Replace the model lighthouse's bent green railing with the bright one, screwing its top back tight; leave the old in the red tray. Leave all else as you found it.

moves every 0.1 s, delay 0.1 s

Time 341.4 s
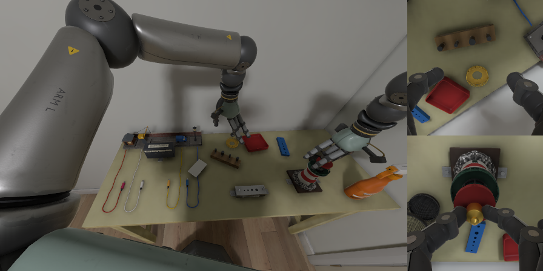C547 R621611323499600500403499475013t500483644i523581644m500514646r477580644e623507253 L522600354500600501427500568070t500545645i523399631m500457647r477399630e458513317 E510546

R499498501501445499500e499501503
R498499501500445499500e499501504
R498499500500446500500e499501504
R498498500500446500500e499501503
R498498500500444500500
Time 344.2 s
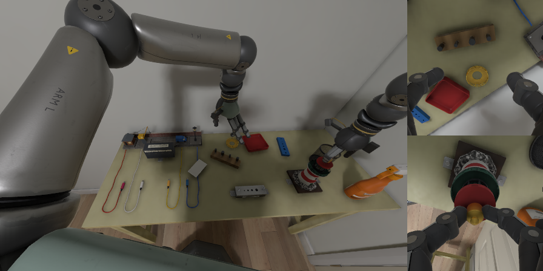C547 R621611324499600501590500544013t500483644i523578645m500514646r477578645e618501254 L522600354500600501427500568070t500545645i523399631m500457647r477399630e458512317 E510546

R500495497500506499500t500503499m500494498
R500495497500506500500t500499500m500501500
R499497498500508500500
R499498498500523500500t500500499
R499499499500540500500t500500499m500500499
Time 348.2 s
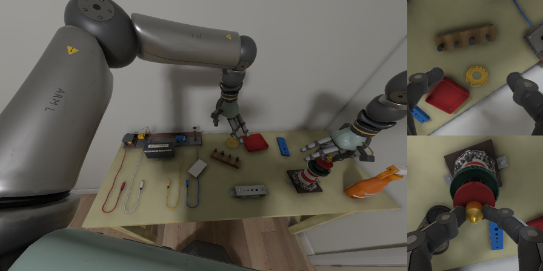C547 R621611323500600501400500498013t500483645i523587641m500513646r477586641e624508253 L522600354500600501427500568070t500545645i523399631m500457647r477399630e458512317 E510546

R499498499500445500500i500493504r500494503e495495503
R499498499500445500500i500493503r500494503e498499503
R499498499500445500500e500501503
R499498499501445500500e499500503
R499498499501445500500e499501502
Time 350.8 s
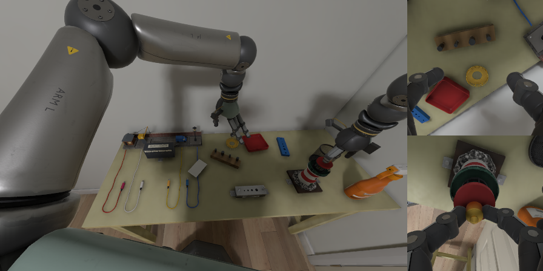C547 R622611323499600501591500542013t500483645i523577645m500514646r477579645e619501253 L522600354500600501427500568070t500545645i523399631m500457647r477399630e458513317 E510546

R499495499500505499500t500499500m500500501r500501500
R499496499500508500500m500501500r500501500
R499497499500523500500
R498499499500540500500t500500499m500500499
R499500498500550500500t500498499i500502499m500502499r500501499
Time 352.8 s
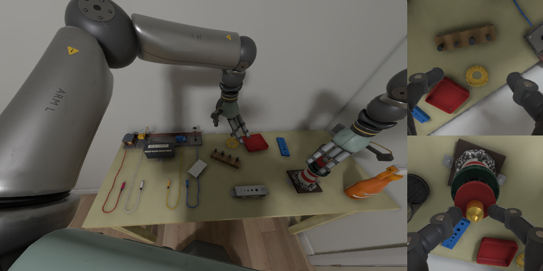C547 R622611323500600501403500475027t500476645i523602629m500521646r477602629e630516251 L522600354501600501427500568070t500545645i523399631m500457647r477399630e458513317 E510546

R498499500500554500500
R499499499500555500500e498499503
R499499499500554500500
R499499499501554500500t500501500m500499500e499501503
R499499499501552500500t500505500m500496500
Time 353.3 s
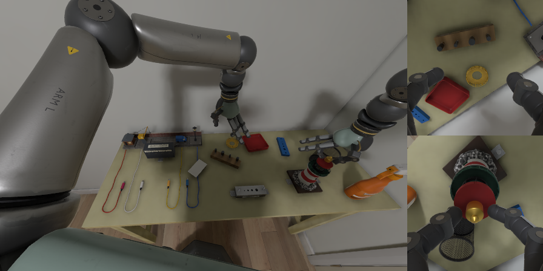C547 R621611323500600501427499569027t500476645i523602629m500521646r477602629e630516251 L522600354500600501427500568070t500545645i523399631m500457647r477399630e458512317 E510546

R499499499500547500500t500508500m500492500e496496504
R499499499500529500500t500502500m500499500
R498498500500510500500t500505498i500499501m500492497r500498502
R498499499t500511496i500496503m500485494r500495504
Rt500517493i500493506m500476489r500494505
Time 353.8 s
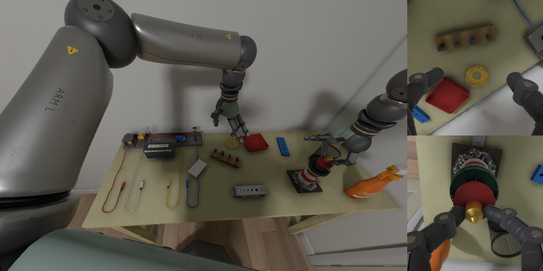C547 R622611324500600501474499597016t500481645i523602630m500515645r477602630e629515252 L522600354500600501427500568070t500545645i523399631m500457647r477399630e458512317 E510546

R498498499500496500500t500517493i500494505r500494505
R498498499500479500500t500517493i500494505m500477490r500494505
R498498499500461500500i500494505r500493505
R498498499500450499500t500517493i500494504r500493504
R499498498500446499500r500493504
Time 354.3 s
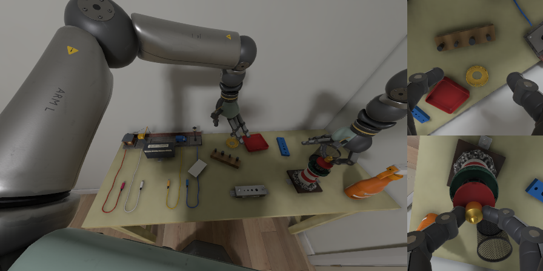C547 R621611323500600500439499579013t500483644i523592638m500513645r477592638e627512252 L522600354500600501427500568070t500545645i523399631m500457647r477399630e458512317 E510546

R499498498500445500500i500496502m500477489r500493504
R499499499500445500500i500495503r500493504
R499499499500445500500i500495503r500493504
R499499498500445500500i500495503r500493503
R499498498500444500500e496496503
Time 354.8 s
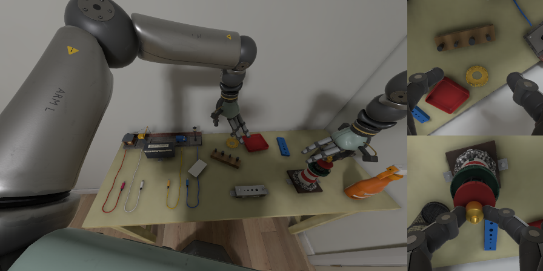C547 R621611323500600501401500488013t500483644i523585642m500514645r477581643e623506253 L522600354500600501427500568070t500545645i523399631m500457647r477399630e458512317 E510546

R499499499500445500500e499501503
R499499499500445500500e500502503
R499499499500445500500e499500503
R499499499500444500500e500501503
R499499499500445500500e499501503
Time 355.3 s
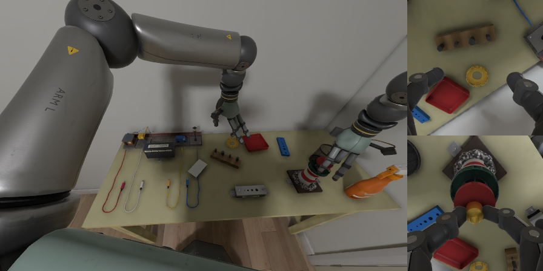C547 R621611323500600501450500413013t500483644i523583643m500514645r477577645e623506252 L522600354500600501427500568070t500545645i523399631m500457647r477399630e458512317 E510546

R499499499500445500500e499501502
R499498499501445499500e499500503
R499498499501444500500e500501503
R499498499500445500500e498500504
R499498499500445500500e498501504
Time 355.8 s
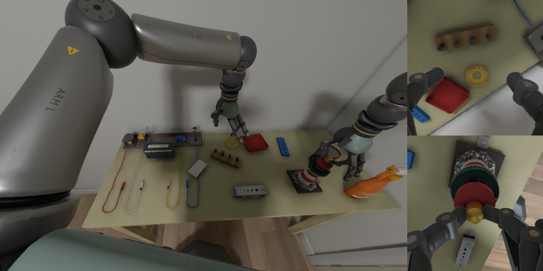C547 R622611323500600501558501419013t500483644i523583643m500514645r477577645e623506252 L522600354501600501427500568070t500545645i523399631m500457647r477399630e458513317 E510546

R499497500500444500500e498500503
R499497500500444500500
R499497499500445499500
R498496499500448500500
R498497499500453500500e492493504
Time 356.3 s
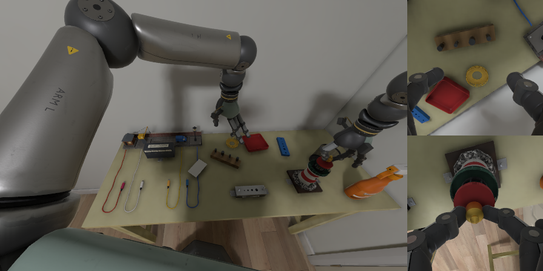C547 R622610323500600501600500508013t500483644i523583643m500514645r477577645e619502253 L522600354500600501427500568070t500545645i523399631m500457647r477399630e458512317 E510546

R499498499501470500500
hold
R499499499500499500500
hold
R498497499 L497499500t500499500i500498498m500502500
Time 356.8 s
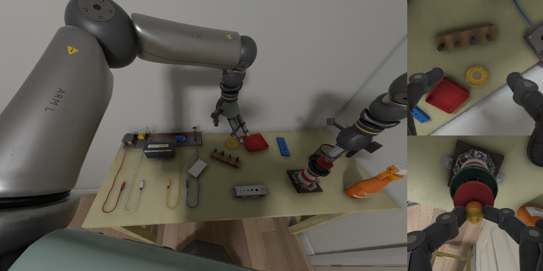C547 R622610323500600501591500542013t500483644i523583643m500514645r477577645e619501253 L522600354500600501427500568070t500545645i523399631m500457647r477399630e458512317 E510546

R498491499 L492499504
R497484498500502500500 L486500508t500493500i500500499m500511499r500500499
R490478493500514500500 L479503514t500499500i500498498m500501500r500499499
R480475486500527500500 L475506517t500497500m500503500
R470479477500536500500e513504480 L480510513t500500499m500496500
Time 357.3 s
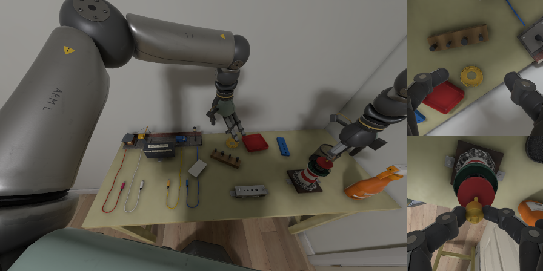C547 R620604322500600501594500534013t500483644i523583643m500514645r477577645e618499250 L517600358500600501427500568061t500542645i523401633m500464646r477401632e455513317 E510546

R464487472500540500500e517510480 L489512506r500496496
R463496471500541500500i500499500m500476488e513509485 L496508502i500496496
R465502473500538500500
R474507480499530500500 Lr500498498
R483510488499521500500i500497501
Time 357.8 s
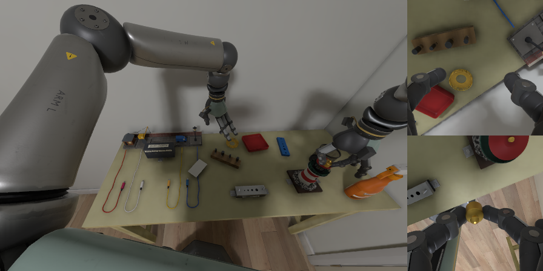C547 R601599308500600501592500460013t500483644i523581644m500514645r477577645e625502240 L512605363500600501427500568064t500542644i523400632m500460646r477400632e452516319 E510546

R492507495500511501500
R497502498
hold
hold
hold
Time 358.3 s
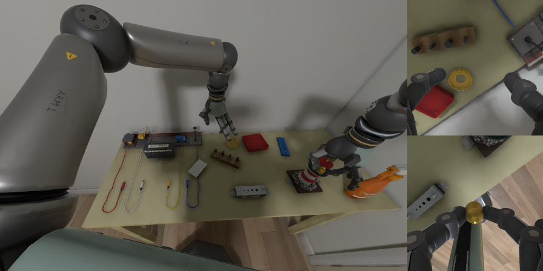C547 R599602306499600501585501448013t500483644i523579645m500514645r477577645e626503239 L512605363500600501427500568064t500542644i523400632m500460646r477401632e452515319 E510546

hold
hold
L498500499
hold
L498499498
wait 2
B500498497
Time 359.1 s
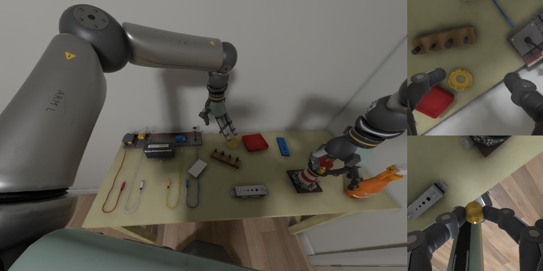C547 R599602306499600501585501448013t500483644i523579645m500514645r477577645e626503240 L512605363501600501427500568064t500542644i523400632m500460646r477401632e452515319 E510546

B501493487
B502486472
B502479458
B502473446
B503468437
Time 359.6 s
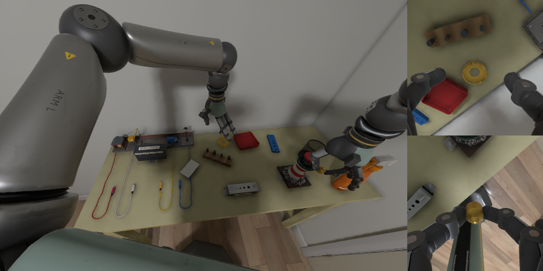C547 R599602306500600501585500448013t500483644i523579645m500514645r477577645e630503236 L512605362501600500427500568064t500542644i523400632m500460646r477401632e457515320 E510546

B503464430
B502463428
B502463427
B502465430
B502468436
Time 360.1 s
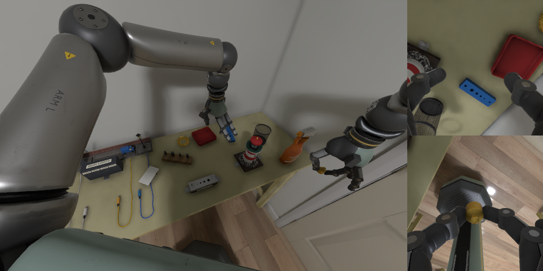C547 R599602306499600501585501448013t500483644i523579645m500514645r477577645e626503239 L512605362500600501427500568064t500542644i523400632m500460646r477401632e451515319 E510546

R497499499500500499500 B502472444
B502478456
R496498500 B502485469
B501493485
hold
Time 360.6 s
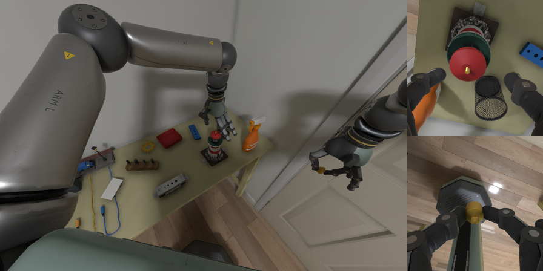C547 R598602306500600501585501448013t500483644i523579645m500514645r477577645e624503240 L511605363500600501427500568064t500542644i523400632m500460646r477401632e450515320 E510546

hold
hold
hold
hold
hold
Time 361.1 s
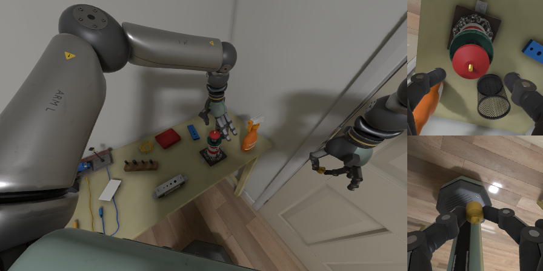C547 R599602306500600501585500448013t500483644i523579645m500514645r477577645e626503240 L512605363501600501427500568064t500542644i523400632m500460646r477401632e453515319 E510546

hold
hold
L497501499
L499510497
L501519496t500498500i500497497m500502500
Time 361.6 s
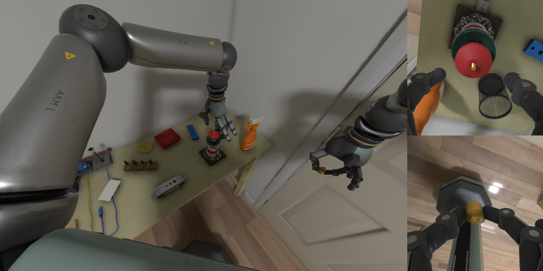C547 R599602306500600501585500448013t500483644i523579645m500514645r477577645e626503240 L512605363501600501427500568064t500542644i523400632m500460646r477401632e452516320 E510546

L500522497t500495500m500505500
Rt500515494i500499501m500475487 L499519499t500491500m500509500
R499499499 L498511499t500489500m500511500
Lt500497500i500497497m500504499
Lt500494499i500499499m500509498r500499499
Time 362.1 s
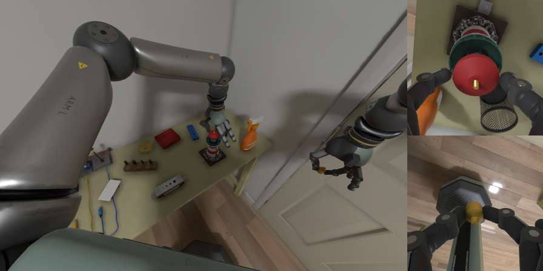C547 R599602306500600501585501448013t500483644i523578645m500514645r477577645e626503240 L512615362500600501427500568050t500535644i523401632m500468647r477401632e452521322 E510546

Lt500492499i500503502m500513497r500503502
Li500505504r500506504
Lt500491499i500505504m500512498r500506504
L499499499i500503502m500512498r500503502
L500499499i500502502
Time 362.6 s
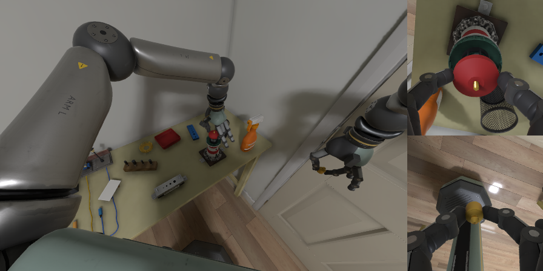C547 R599602306500600501585501448013t500483644i523578646m500514645r477577645e626503240 L512615362500600501427500568046t500533645i523408638m500470646r477412640e452521322 E510546

Lt500491498i500502501r500498499
hold
hold
L499490499
L499481499
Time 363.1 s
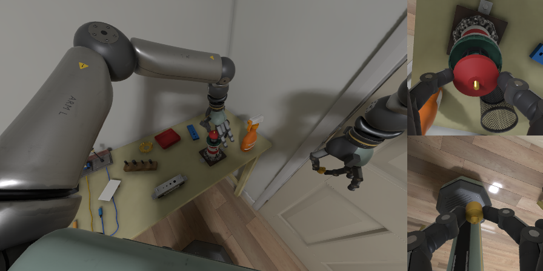C547 R599602306500600501585500448013t500483644i523578646m500514645r477577645e626503240 L512614362500600501427500568046t500533645i523415642m500470646r477411640e452520321 E510546

L499475499
L497474497
L487478493
L475487487
L464503482e463496499
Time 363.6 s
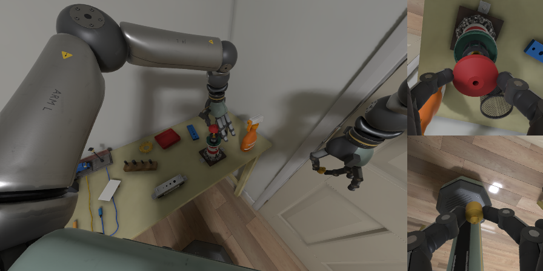C547 R599602306500600501585501448013t500483644i523578646m500514645r477577645e626503240 L510603361501600501427500569046t500533645i523415643m500469646r477411640e449515319 E510546

L458520478e457504501
L458531478499499500500e459512503
L462538479e464518504
L468543482e472522505
L473548485e479526506
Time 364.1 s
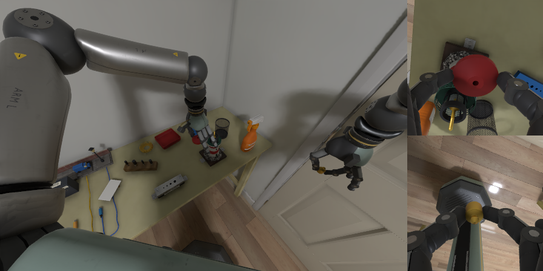C547 R599602306500600501585500448013t500483644i523578646m500514645r477577645e626503240 L489617350501600501427500568046t500533645i523415643m500469646r477411640e425520320 E510546

L478551487e485528507
L483551490e493530508
L489548493500499500500e498528508
L493544496e504528508
L497532497e505521506
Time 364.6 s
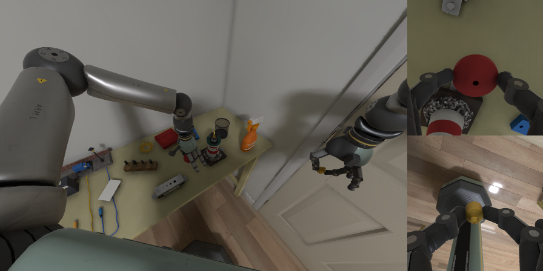C547 R599602306500600501585500448013t500483644i523578646m500514645r477577645e626503240 L480644345500600500426500567046t500533645i523415643m500469646r477411640e421535324 E510546

L499521498t500493499i500497498m500510498r500501500e505514504
L500512499t500498500i500499499m500503500e502507502
L499506499t500501500i500499500m500499500r500499500
L499502499
Lt500501500i500498499
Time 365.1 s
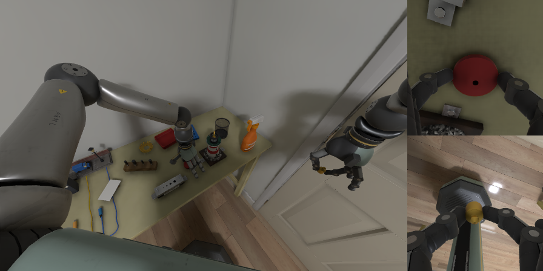C547 R599602306500600501585500448013t500483644i523578646m500514645r477577645e626503240 L480653345500600500426500567049t500534645i523417644m500468647r477413642e422539325 E510546

Lt500501500m500499500
Lt500503500i500498499m500496500r500498499
Lt500504500i500498499m500496500
Lt500503500i500495496r500496497
Li500493495r500493494
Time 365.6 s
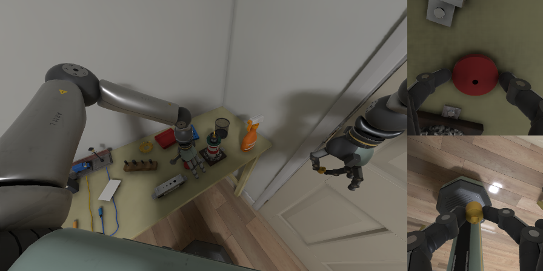C547 R599602306500600501585500448013t500483644i523578646m500514645r477577645e626503240 L480653345500600500426500567056t500537645i523413642m500464647r477409639e422539325 E510546

L499498499i500488492r500491493
L499492499t500499500i500489492m500501500
L499483500i500493494r500494495
L501471500i500491493r500496496
L504459501r500496496
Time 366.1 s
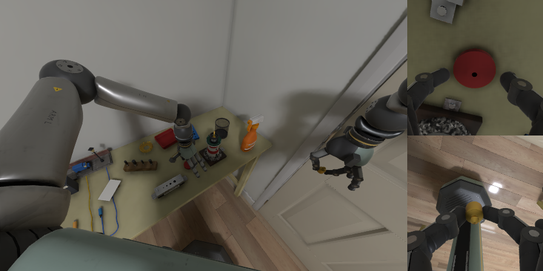C547 R599602306500600501585500448013t500483644i523578646m500514645r477577645e626503240 L480646345500600500426500567055t500537645i523405636m500465647r477401632e421535324 E510546

L510451505e504472494
L518447509e512469494
L525449512500500500500i500496497e521473496
L530452515e529477497
L535456518i500498498
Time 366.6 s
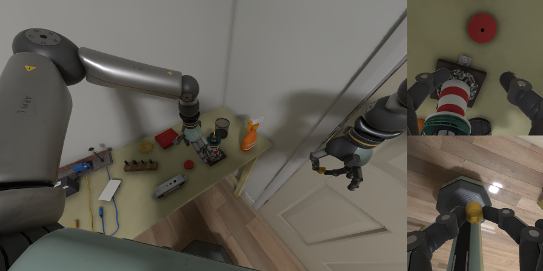C547 R599602306500600501585500448013t500483644i523578646m500514645r477577645e626503240 L491620351501600501426500567055t500537645i523398630m500465647r477398629e428521321 E510546

L538462520
L540470521
L543481522501500500500
L533500516
L515521507
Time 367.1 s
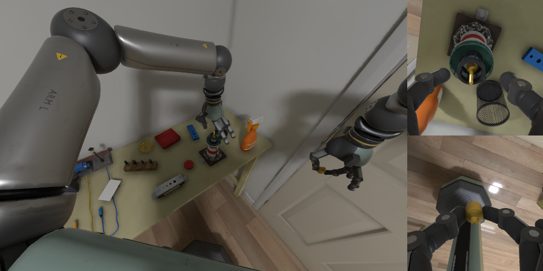C547 R599602306500600501585500448013t500483644i523578646m500514645r477577645e626503240 L512608361500600500426500567055t500537645i523397629m500465647r477398629e451517320 E510546

L501529501t500497500m500504500
L496523499t500493500m500507500
L497512499t500490500m500510500
Lt500498500m500502500
L500500498t500495499i500502502m500507498r500502502
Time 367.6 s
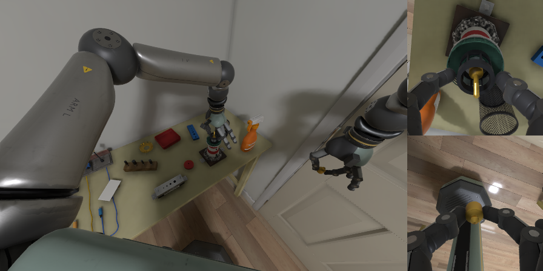C547 R599602306500600501585500448013t500483644i523578646m500514645r477577645e626503240 L513618362501600501426500567041t500531645i523397629m500472647r477398629e452523323 E510546

Lt500493498i500506505m500511497r500505504
Lt500491498m500513497r500506505
L498495499t500491498i500506505r500506505
L498489499t500491498i500506505r500506505
L499483499i500506505m500512497r500507505e504489495
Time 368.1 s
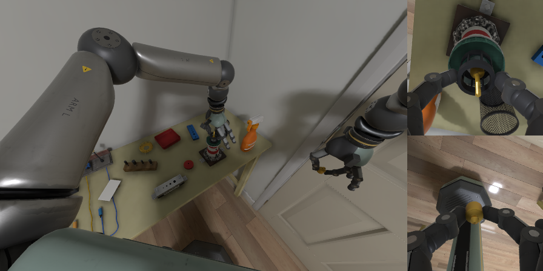C547 R599602306500600501585500448013t500483644i523578646m500514645r477577645e626503240 L513616362501600501426500567038t500529644i523404635m500474646r477405635e452522322 E510546

L499479499i500507505r500507504
L499476499r500507504
L499476499r500507504
L498477500i500502501r500507504
L498477500i500502501r500507504
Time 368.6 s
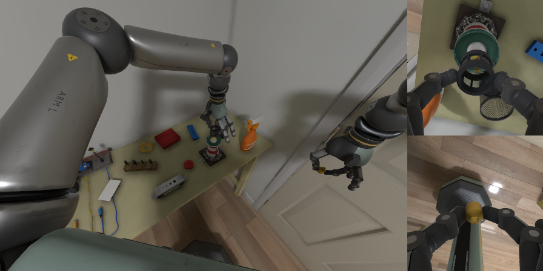C547 R599602306500600501585501448013t500483644i523578646m500514645r477577645e626503240 L513604362501600501426500567037t500529644i523412640m500474646r477416642e452515319 E510546

L495479492i500503502r500506503
L490484481i500504502r500505502
L484495470e477485494
L479513460e471491496
L477527456499500500500i500502501
